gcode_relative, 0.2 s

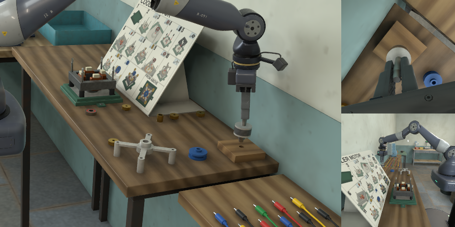R 679 -224 933, 10 -7 -99, -58 -82 0, 12. Camera -128 -1303 1442, 45 81 -37, 89 -44 10

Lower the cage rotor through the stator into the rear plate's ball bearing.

G91 G1 X-20.3 Y24.8 Z22.2 A0.0 B0.0 C0.0 S0.0
